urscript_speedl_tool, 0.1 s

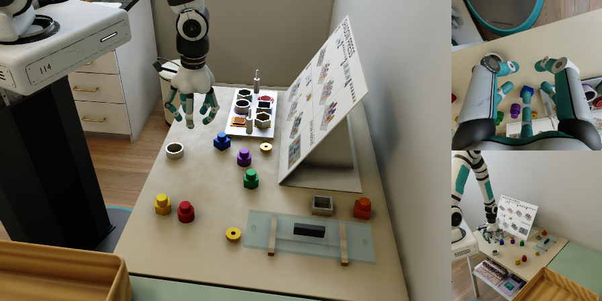R -92 559 850, -7 100 3, 97 6 22, 56, tips 0 -35 146, 35 -11 147, 21 29 147, -21 29 147, -34 -11 147. Base. Camera 1418, -1 62 78, 100 1 0

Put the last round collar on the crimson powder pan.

speedl(in_tool([-0.121, -0.162, 0.031, 0.08, 0.01, -0.45]), a=5)
rq_move(165)
set_thumb([0.000, 0.000, 0.000])
set_index([0.000, 0.000, 0.000])
set_middle([0.000, 0.000, 0.000])
set_ring([0.000, 0.000, 0.000])
set_little([0.000, 0.000, 0.000])
set_base([0.000, 0.000, 0.00])
